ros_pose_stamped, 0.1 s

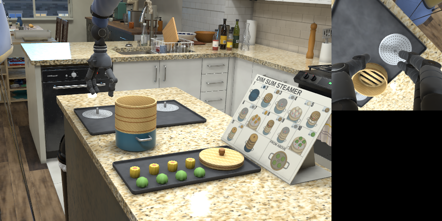R 548 93 128, 1 -1 -100, -75 66 -2, 69, tips 0 -53 177, 15 38 178, -15 39 178. Base. Camera 501 -1705 583, 18 94 -29, 98 -18 3
pose: {position: {x: 0.5477, y: 0.0926, z: 0.1281}, orientation: {x: -0.414, y: 0.910, z: -0.009, w: 0.002}}
gripper: {position: 0.0691}
thumb: {thumb_x: 0.0000, thumb_y: -0.0529, thumb_z: 0.1771}
index: {index_x: 0.0152, index_y: 0.0382, index_z: 0.1783}
middle: {middle_x: -0.0152, middle_y: 0.0390, middle_z: 0.1785}
base: {forward: 0.0000, left: 0.0000, turn_left: 0.000}

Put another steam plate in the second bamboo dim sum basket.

pose: {position: {x: 0.5382, y: 0.1234, z: 0.0980}, orientation: {x: -0.414, y: 0.910, z: -0.005, w: 0.004}}
gripper: {position: 0.0477}
thumb: {thumb_x: 0.0000, thumb_y: -0.0415, thumb_z: 0.1771}
index: {index_x: 0.0152, index_y: 0.0267, index_z: 0.1783}
middle: {middle_x: -0.0152, middle_y: 0.0265, middle_z: 0.1785}
